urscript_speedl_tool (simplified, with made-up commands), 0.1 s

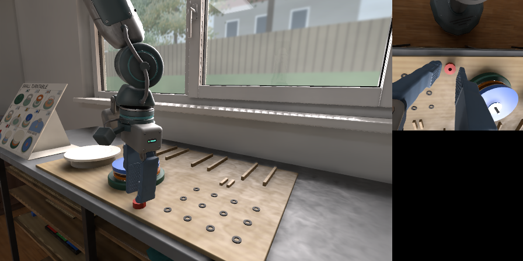R -124 205 403, -8 99 9, -67 -12 74, 35. Camera 251, 1 19 98, 100 -3 0

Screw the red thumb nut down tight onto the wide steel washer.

speedl(in_tool([0.002, -0.010, 0.041, 0.00, 0.00, 0.00]), a=5)
rq_move(156)
